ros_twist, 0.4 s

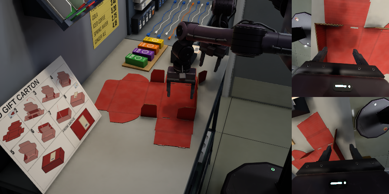R 368 -215 111, 11 -5 -99, -83 55 -11, 60. L 519 -56 77, -1 1 -100, 97 -23 -1, 84. Base. Camera 727 1039 891, -5 -80 -60, -100 6 -1

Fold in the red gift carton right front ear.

right_twist: {linear: {x: -0.101, y: -0.009, z: -0.046}, angular: {x: -0.07, y: -0.04, z: 0.80}}
right_gripper: {position: 0.060}
left_twist: {linear: {x: 0.003, y: -0.009, z: -0.089}, angular: {x: 0.00, y: 0.00, z: 0.00}}
left_gripper: {position: 0.084}
cmd_vel: {linear: {x: 0.000, y: 0.000}, angular: {z: 0.000}}
